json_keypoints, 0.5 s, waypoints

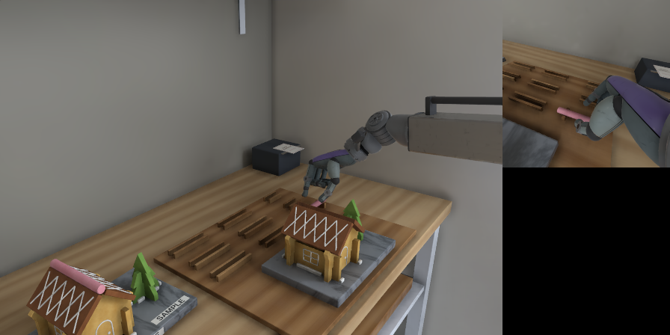R 905 -164 61, 2 53 -85, 100 -2 0, 14, tips 15 24 122, 15 72 123, 7 36 87, -9 32 78, -18 32 70. Base. Camera 433 658 506, 59 -72 -37, -78 -63 -2
{"arm": {"points": [903.3, -227.3, 162.7, 888.1, -163.2, 60.9, 922.4, -164.0, 61.0], "thumb": [14.8, 24.3, 121.8], "index": [15.4, 71.5, 123.1], "middle": [6.7, 35.8, 87.0], "ring": [-8.6, 31.6, 77.9], "little": [-18.3, 31.9, 70.1]}, "base": [0.0, 0.0, 0.000]}

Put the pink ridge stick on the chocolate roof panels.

{"arm": {"points": [903.2, -225.8, 139.2, 892.4, -162.0, 37.4, 916.7, -162.4, 37.5], "thumb": [14.9, 31.4, 121.8], "index": [15.5, 64.1, 122.0], "middle": [6.7, 35.6, 86.9], "ring": [-8.6, 31.6, 77.3], "little": [-17.8, 32.3, 70.0]}, "base": [0.2, 0.1, 0.000]}
